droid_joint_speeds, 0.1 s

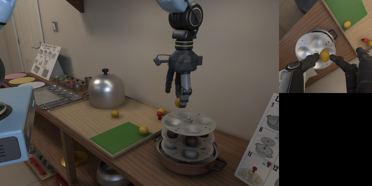R joints 12 28 19 110 -13 44 -57, 667 34 1044, 0 0 -100, 32 95 0, 30, tips 0 -31 176, 30 102 173, 0 22 178, -30 101 173. Torso joints 566. Camera 260 -597 1328, 34 88 -34, 93 -37 -1

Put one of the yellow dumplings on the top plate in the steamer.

[0.17, 0.20, -0.05, -0.30, -0.03, 0.10, -0.24, 0.90, 0.000, 0.000, 0.000, 0.000, 0.000, 0.000, 0.000, 0.000, 0.000, 0.000, 0.000, 0.000, 0.001]
